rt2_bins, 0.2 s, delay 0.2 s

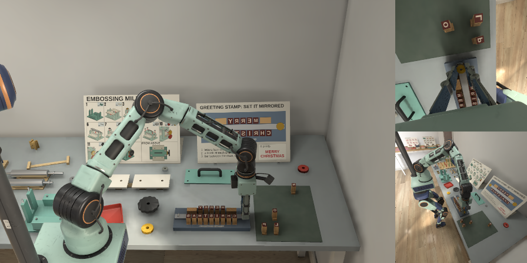R 287 -491 853, 0 0 -100, -100 -9 0, 23. Base. Camera -854 -426 2015, 81 7 -58, 5 -100 -4

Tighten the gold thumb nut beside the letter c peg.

0 128 128 128 128 128 128 184 128 128 128
